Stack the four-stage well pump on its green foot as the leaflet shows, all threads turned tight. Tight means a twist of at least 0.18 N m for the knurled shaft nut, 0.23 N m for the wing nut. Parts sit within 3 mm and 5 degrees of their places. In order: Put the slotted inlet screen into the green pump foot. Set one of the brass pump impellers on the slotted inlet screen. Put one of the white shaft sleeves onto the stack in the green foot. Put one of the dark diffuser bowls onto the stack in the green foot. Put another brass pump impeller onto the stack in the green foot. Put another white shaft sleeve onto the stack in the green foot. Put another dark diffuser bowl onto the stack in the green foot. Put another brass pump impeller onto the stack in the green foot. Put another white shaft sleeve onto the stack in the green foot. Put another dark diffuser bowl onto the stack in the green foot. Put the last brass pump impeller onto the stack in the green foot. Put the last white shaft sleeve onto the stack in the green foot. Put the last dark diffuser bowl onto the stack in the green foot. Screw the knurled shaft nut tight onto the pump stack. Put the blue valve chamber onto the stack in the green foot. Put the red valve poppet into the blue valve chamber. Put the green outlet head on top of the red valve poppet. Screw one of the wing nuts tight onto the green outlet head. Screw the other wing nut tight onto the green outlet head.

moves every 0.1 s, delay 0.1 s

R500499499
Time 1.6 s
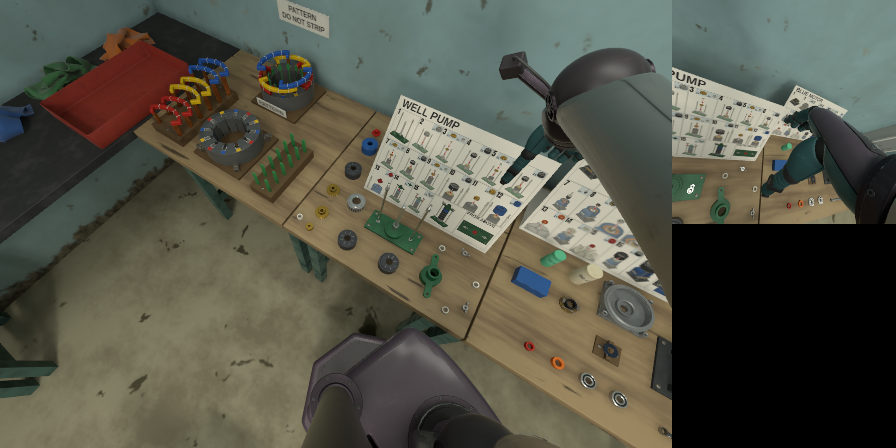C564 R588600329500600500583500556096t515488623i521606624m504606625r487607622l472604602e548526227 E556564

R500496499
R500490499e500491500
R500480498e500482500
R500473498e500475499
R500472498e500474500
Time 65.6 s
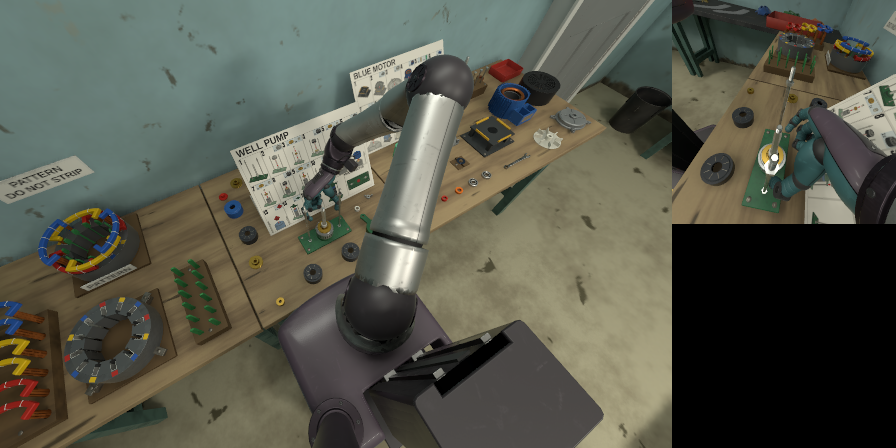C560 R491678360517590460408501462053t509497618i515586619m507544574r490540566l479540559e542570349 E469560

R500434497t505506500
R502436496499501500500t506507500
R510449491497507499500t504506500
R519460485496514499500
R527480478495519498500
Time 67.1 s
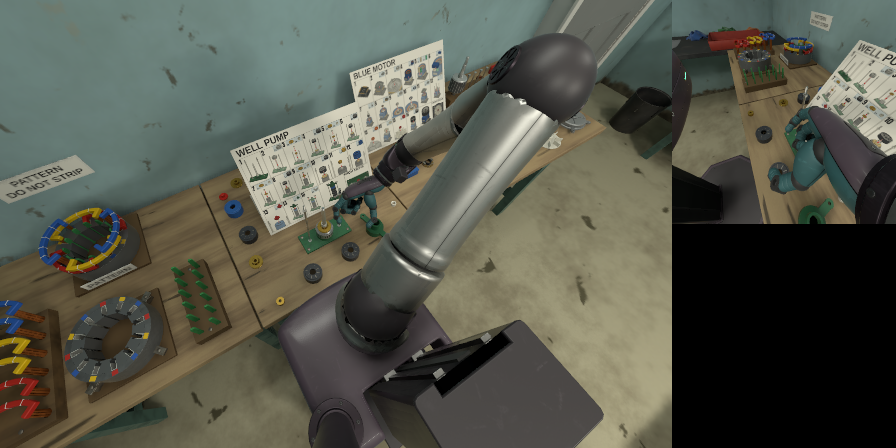C560 R513662342491583445401500516043t515507618i515586619m507544574r490540566l479539560e557549321 E469560

R500563499
R500558499
R500551499
R500539500
R500529500
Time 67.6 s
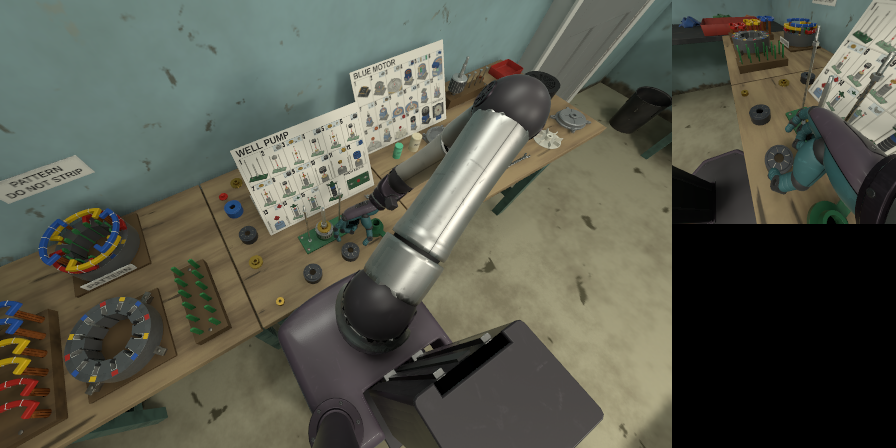C560 R513691342491583445401500516043t515507618i515586619m507544574r490540566l479539560e565570336 E469560

R500516499
hold
hold
hold
hold
hold
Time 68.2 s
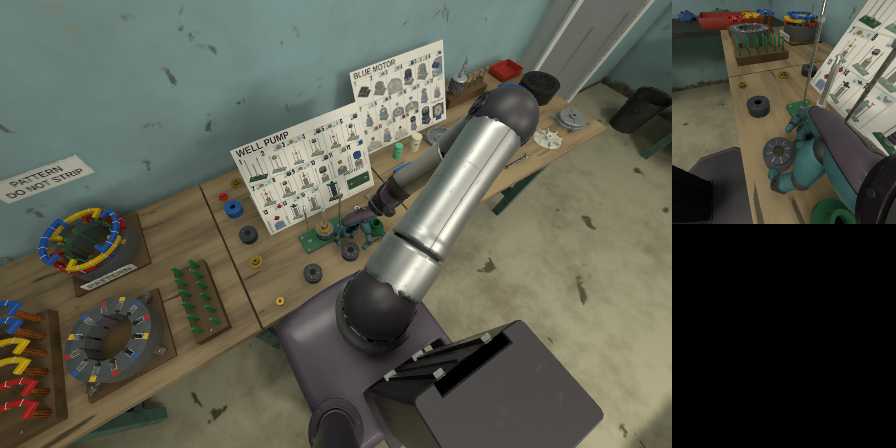C560 R513697342491583445401500516043t515507618i515586619m507544574r490540566l479539560e567576339 E469560

hold
R499500499
hold
hold
R499499499
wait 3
R500510497
R500519494
R499523494
R499519496500499501500
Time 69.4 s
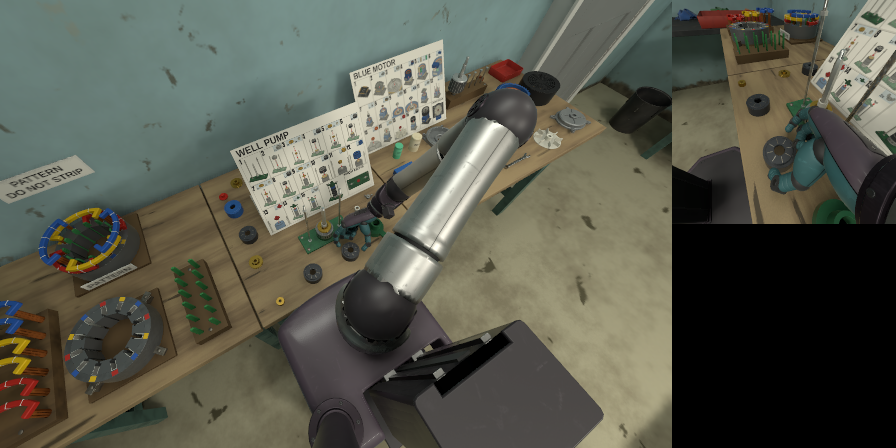C560 R513700341491583445401500516043t515507618i515586619m507544574r490540566l479539560e567579341 E469560

R500512498
R500505499500500500500
hold
hold
R501501498m499500502
Rt500503497i500495493
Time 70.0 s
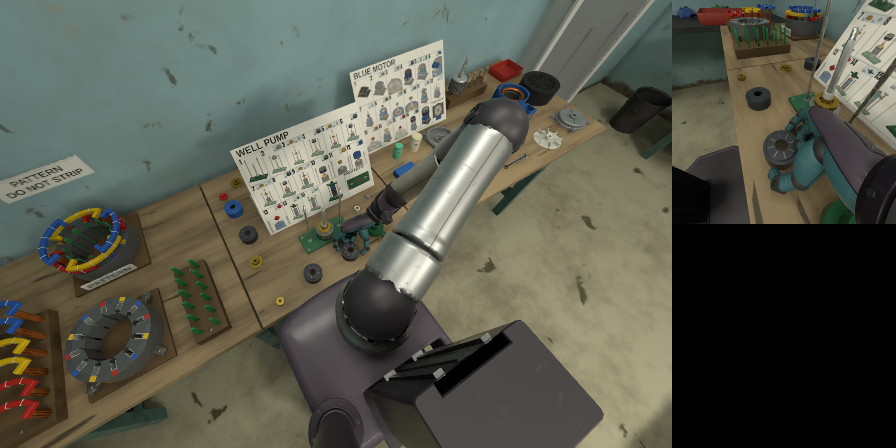C560 R512705341491583445401500516043t515507618i515586619m507543573r490540566l479539560e568583342 E469560

Rt500505493m500500502
Rt500505492i500495492
Rt501504493i501496494
Rt500502498i500499500
Rt500503502i500496501m500500499l500501499
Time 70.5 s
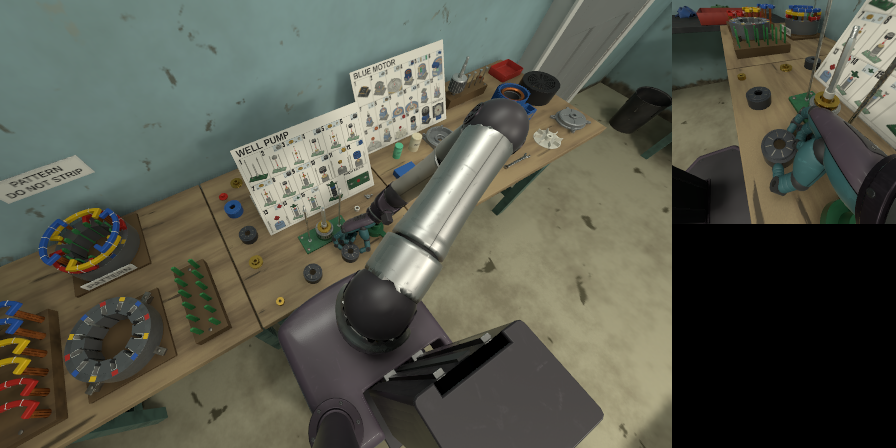C560 R512705341491583445401500516033t515513609i515580609m506543574r490540566l479539560e568583342 E469560

Rt500507502i501492501m500500497r500500497l501500497
Rt501511501i502489499
Rm500500497r500500497l501500497
Rt501510498i501492497m500500497r500500497l501500497
Ri501491497m500500497
Rm500500497r499500497l500500498
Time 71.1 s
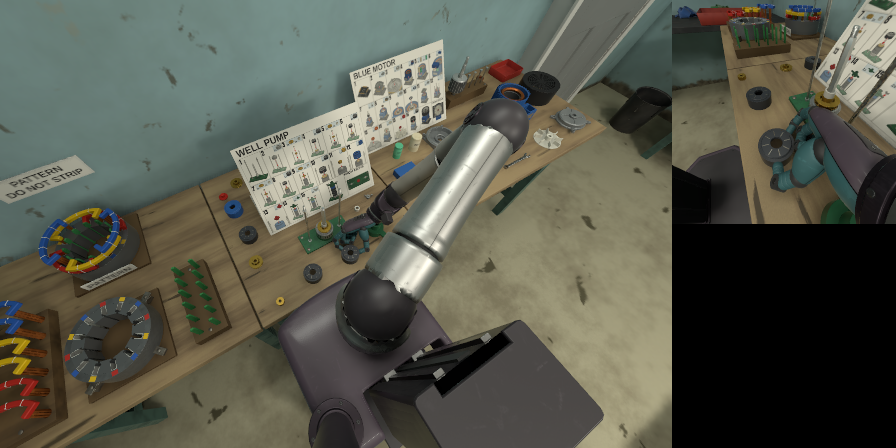C560 R512705340491583445401500516030t515516612i516578611m506544569r491540561l480539555e568584342 E469560

R500497499m500500497r499500497l500500498
R500483499
R500465499m500500497r500501498l500501498e492468488
R500448499
R499438499
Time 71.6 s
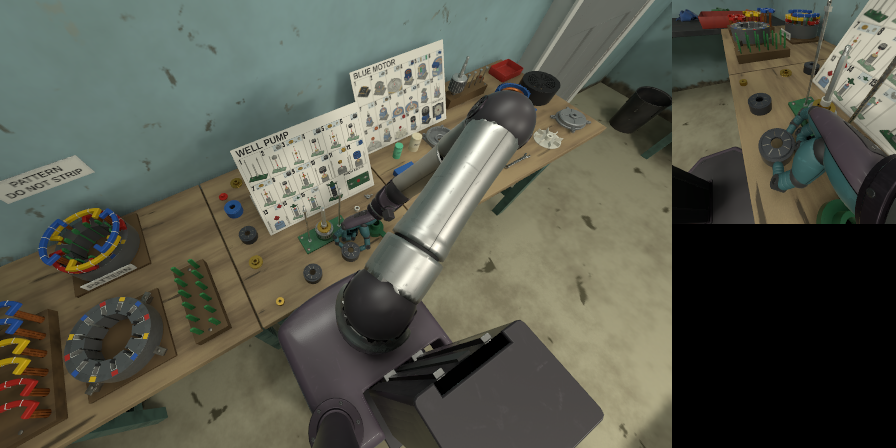C560 R512700340491583445401500516030t515516612i516578611m506544566r490540558l479539553e567579340 E469560

R499432499m500501498r500501499l500501499
R499431499
R497431501499498500500
R493433505499495500500m500501500r500501499l500501499
R485436512499491500500
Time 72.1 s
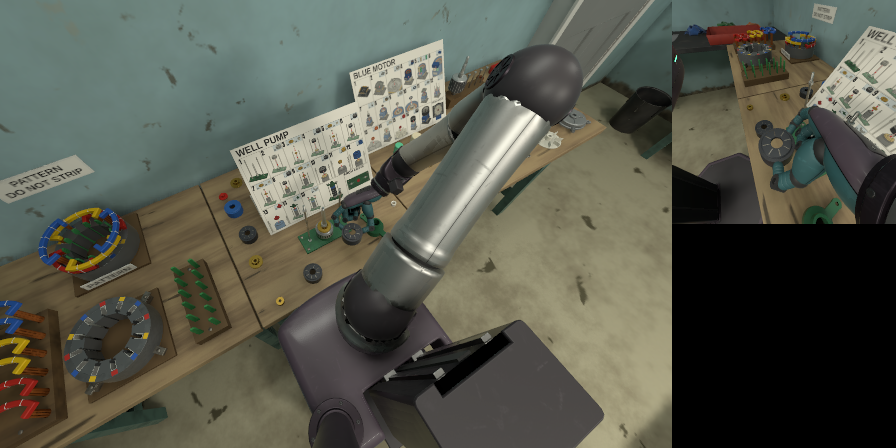C560 R512668341492583445401500515030t515516612i516578611m506545563r490541557l478541551e560554326 E469560

R476440519499486501500
R468449525499482501500
R463458529499479500500
R463472530500477500500
R465485527500476500500
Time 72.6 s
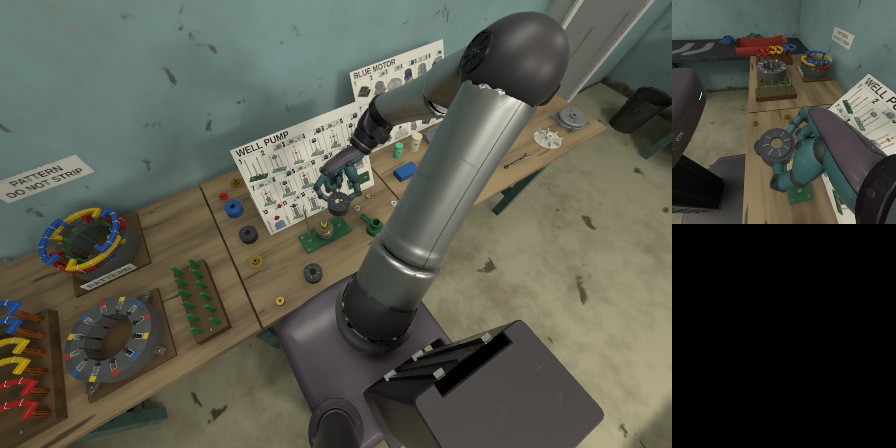C560 R502646349503583444400500494031t515516612i516578611m506545563r490542556l478542550e548545322 E469560

R472506521500476500500
R479524515500477500500
R487539508500480500500
R493545504500483500500
R497540500500487500500
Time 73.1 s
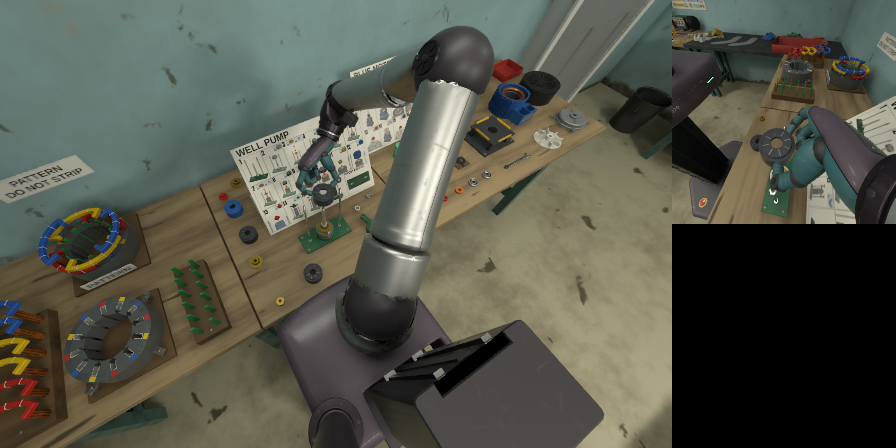C560 R491652359524583449410500457031t515516612i516578611m506545563r490542556l478542550e540556339 E469560

R499531499500491500500
R500518499
hold
hold
hold
